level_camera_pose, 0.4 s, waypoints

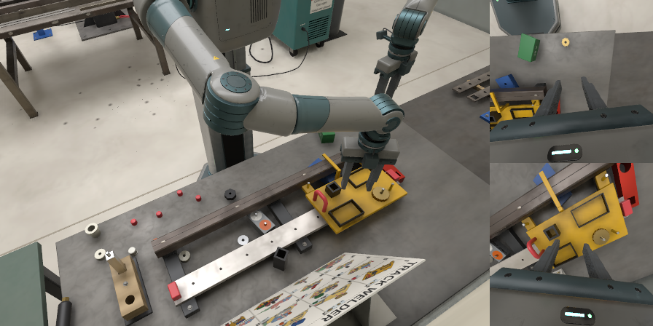R 281 708 518, 1 100 -1, 99 -1 -14, 57. L 436 666 841, 0 100 0, 83 0 56, 49. Base. Camera 835, -4 76 65, 100 5 0
R570677379501600499599499486057 L609666460500600500583500556049 B500500500

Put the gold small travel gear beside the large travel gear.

R528666376500600500599500486057 L595696480500600500579500561049
